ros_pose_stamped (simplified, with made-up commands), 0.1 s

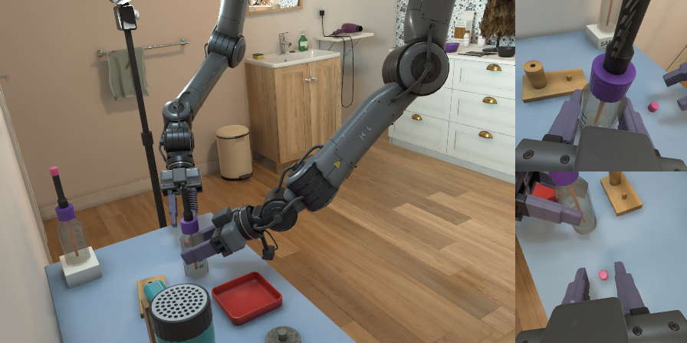R 411 -188 61, 50 52 -69, 73 -69 1, 36. L 484 -78 61, 49 -76 -43, -84 -54 0, 49. Base. Camera 979 565 555, -69 -62 -39, -64 76 -8
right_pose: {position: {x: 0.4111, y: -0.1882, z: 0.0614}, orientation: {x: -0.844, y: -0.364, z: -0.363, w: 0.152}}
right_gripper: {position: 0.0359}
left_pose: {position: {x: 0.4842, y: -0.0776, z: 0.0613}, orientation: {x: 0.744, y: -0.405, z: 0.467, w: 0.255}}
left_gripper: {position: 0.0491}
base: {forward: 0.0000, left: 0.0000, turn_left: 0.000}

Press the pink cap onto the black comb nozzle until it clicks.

right_pose: {position: {x: 0.4064, y: -0.1963, z: 0.0508}, orientation: {x: -0.858, y: -0.379, z: -0.317, w: 0.141}}
left_pose: {position: {x: 0.4840, y: -0.0772, z: 0.0613}, orientation: {x: 0.743, y: -0.405, z: 0.467, w: 0.255}}
left_gripper: {position: 0.0407}
base: {forward: 0.0000, left: -0.0001, turn_left: 0.000}
